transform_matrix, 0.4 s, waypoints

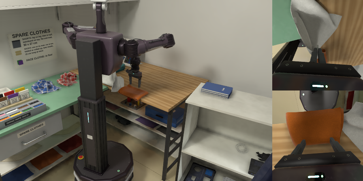R 321 -143 870, 0 0 -100, 27 96 0, 85. L 381 125 1006, -3 -26 -97, 84 -53 12, 4. Base. Camera -1292 -852 1661, 83 36 -43, 41 -91 2
right matrix: -0.964 0.266 0.000 0.321 0.266 0.964 0.003 -0.143 0.001 0.003 -1.000 0.870; gripper: 0.085
left matrix: 0.547 0.837 -0.025 0.381 0.805 -0.534 -0.258 0.125 -0.230 0.121 -0.966 1.006; gripper: 0.004
base: 0.000 0.000 0.000

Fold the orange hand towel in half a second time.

left matrix: 0.547 0.837 -0.024 0.385 0.805 -0.534 -0.259 0.125 -0.230 0.122 -0.966 1.006; gripper: 0.002
base: -0.002 0.000 0.000
